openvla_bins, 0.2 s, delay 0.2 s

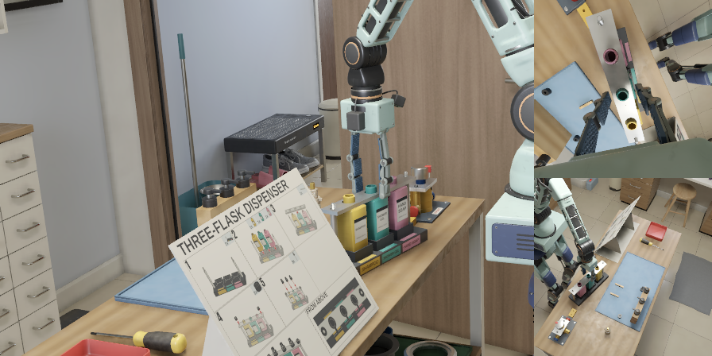R 216 16 1853, 7 96 27, 74 13 -67, 56. Base. Camera 694, -8 -96 -27

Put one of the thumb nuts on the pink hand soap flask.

118 117 135 125 91 118 104 128 128 128
